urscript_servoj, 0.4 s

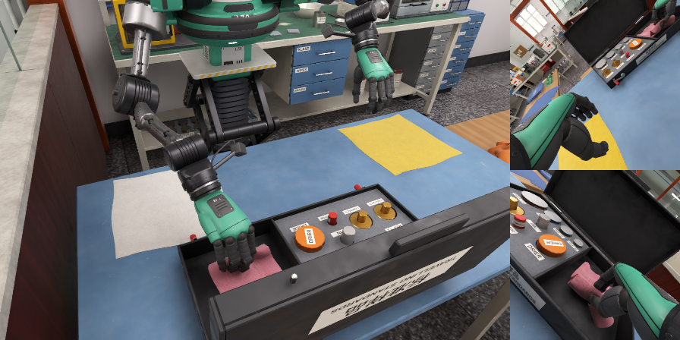R joints 36 23 -19 74 33 -49 -5, 663 -231 40, 21 5 -98, 94 24 22, 0, tips 13 43 122, 17 58 125, 4 58 125, -13 52 122, -28 54 109. L joints 29 76 -33 138 46 -69 52, 414 223 155, 3 0 -100, -99 12 -3, 55, tips 15 -12 125, 21 -81 125, 4 -82 125, -13 -82 121, -28 -85 109. Torso joints 280. Base. Camera 1025 -368 546, -72 33 -61, 41 91 1
servoj([0.6356, 0.4046, -0.3342, 1.2959, 0.5788, -0.8615, -0.0867]) # right
rq_move(255) # right
set_thumb([0.013, 0.043, 0.122]) # right
set_index([0.017, 0.058, 0.125]) # right
set_middle([0.004, 0.058, 0.125]) # right
set_ring([-0.013, 0.052, 0.122]) # right
set_little([-0.028, 0.054, 0.109]) # right
servoj([0.5012, 1.3285, -0.5711, 2.4148, 0.7971, -1.1982, 0.9125]) # left
rq_move(109) # left
set_thumb([0.015, -0.012, 0.125]) # left
set_index([0.021, -0.081, 0.125]) # left
set_middle([0.004, -0.082, 0.125]) # left
set_ring([-0.013, -0.082, 0.121]) # left
set_little([-0.028, -0.085, 0.109]) # left
set_torso([0.280])
set_base([0.000, 0.000, 0.0000])

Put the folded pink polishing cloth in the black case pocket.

servoj([0.6204, 0.4103, -0.3365, 1.3199, 0.5678, -0.8884, -0.0710]) # right
set_thumb([0.019, 0.069, 0.109]) # right
set_index([0.020, 0.040, 0.118]) # right
set_middle([0.004, 0.049, 0.121]) # right
rq_move(108) # left
set_index([0.021, -0.082, 0.125]) # left
set_ring([-0.012, -0.082, 0.121]) # left
set_little([-0.028, -0.084, 0.109]) # left
set_base([0.000, 0.000, 0.0001])
